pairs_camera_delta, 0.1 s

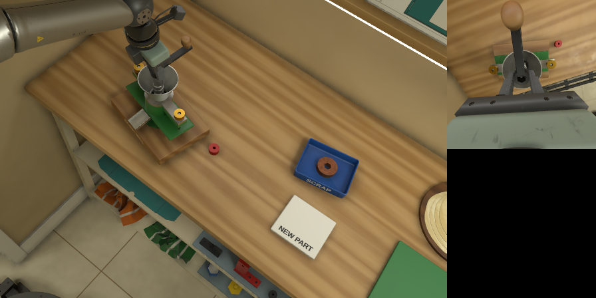R -161 -189 1038, 5 39 92, 62 71 -33, 30. Base. Camera 1052, 10 -48 -87

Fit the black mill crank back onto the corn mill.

position x=+2 y=+0 z=+3 rotation rx=-0.2 ry=-0.3 rz=+0.1 grip=-30
